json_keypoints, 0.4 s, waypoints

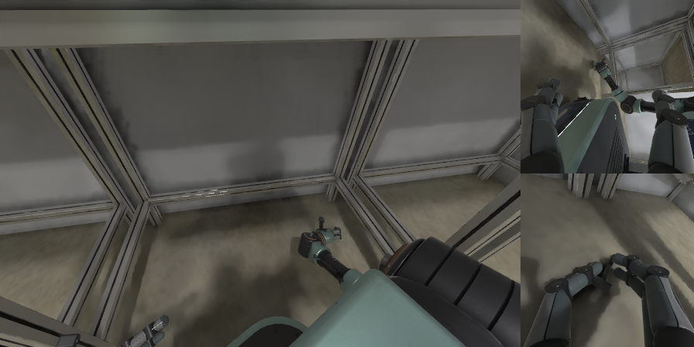R 364 -610 20, 12 -86 -49, -81 -37 46, 15, tips 0 -16 145, 12 16 147, -12 16 147. L 316 63 316, 16 -96 -24, -30 -28 91, 126, tips 0 75 145, 12 -74 147, -12 -74 147. Base. Head -34 40. Camera 121 -48 798, 63 -43 -64, -56 -83 0
{"right": {"points": [349.3, -506.9, 79.5, 377.7, -603.7, 12.3, 349.7, -616.7, 28.1], "thumb": [0.0, -15.9, 145.1], "index": [11.5, 16.0, 146.8], "middle": [-11.5, 15.9, 146.6]}, "left": {"points": [297.1, 177.9, 344.4, 293.9, 42.7, 382.3, 337.9, 83.1, 249.1], "thumb": [0.0, 75.1, 145.5], "index": [11.5, -74.0, 146.6], "middle": [-11.5, -74.0, 146.6]}, "base": [0.0, 0.0, 0.000], "head": [-0.600, 0.700]}

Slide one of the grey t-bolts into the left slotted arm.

{"right": {"points": [349.2, -507.2, 79.0, 373.8, -605.8, 13.8, 353.1, -615.4, 25.5], "thumb": [0.0, -12.4, 145.7], "index": [11.5, 10.0, 146.8], "middle": [-11.5, 10.9, 146.6]}, "left": {"points": [296.9, 177.8, 344.8, 293.7, 42.6, 382.7, 337.8, 83.0, 249.4], "thumb": [0.0, 75.2, 145.4], "index": [11.5, -74.1, 146.5], "middle": [-11.5, -74.1, 146.5]}}
